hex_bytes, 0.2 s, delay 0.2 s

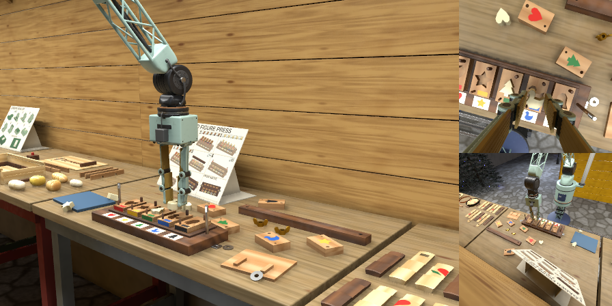R -163 351 1273, -1 100 0, 83 1 -55, 40. Base. Camera 1306, 0 17 98, 100 1 0

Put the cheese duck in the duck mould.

800800800800800800C84800800800
